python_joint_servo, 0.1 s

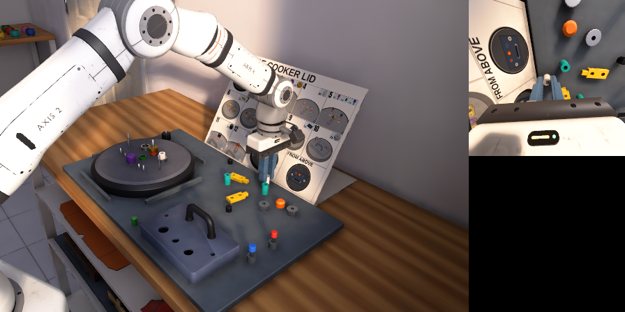R joints 20 51 74 0 55 91, 680 -225 40, 0 0 -100, -93 36 0, 15. Torso joints 502. Base. Camera -113 -517 557, 79 38 -48, 45 -89 3
arm.servo_j([0.350, 0.891, 1.291, 0.005, 0.958, 1.587])
arm.gripper.move(0.015)
torso.move(0.502)
base.move(0.000, 0.000, 0.000)

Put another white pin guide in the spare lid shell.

arm.servo_j([0.347, 0.878, 1.296, 0.005, 0.966, 1.590])
arm.gripper.move(0.000)
